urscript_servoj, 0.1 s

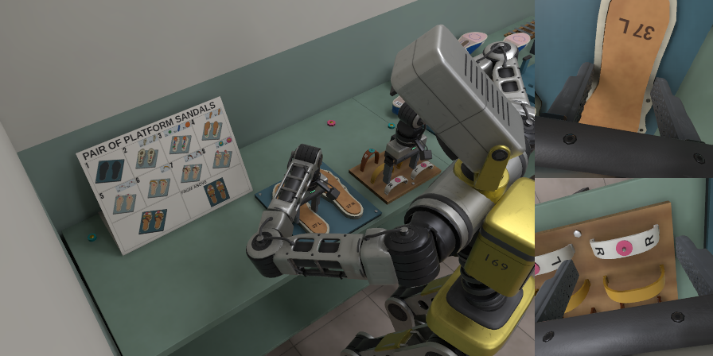R joints 103 60 -115 137 -95 76 -92, 298 -205 81, 0 0 -100, 21 98 0, 95. L joints 65 26 -75 100 68 -97 60, 420 71 39, 0 0 -100, 18 98 0, 56. Torso joints 378. Base. Camera -143 780 1060, 51 -51 -70, -72 -69 -3
servoj([1.7973, 1.0523, -2.0018, 2.3917, -1.6652, 1.3303, -1.6055]) # right
rq_move(34) # right
servoj([1.1324, 0.4452, -1.3045, 1.7385, 1.1901, -1.6974, 1.0396]) # left
rq_move(124) # left
set_torso([0.378])
set_base([0.000, 0.000, 0.0000])

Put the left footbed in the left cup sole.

servoj([1.8009, 1.0906, -2.0070, 2.3996, -1.6700, 1.3363, -1.6345]) # right
servoj([1.1460, 0.4444, -1.2936, 1.7479, 1.2045, -1.7162, 1.0467]) # left
set_base([0.000, 0.000, 0.0001])
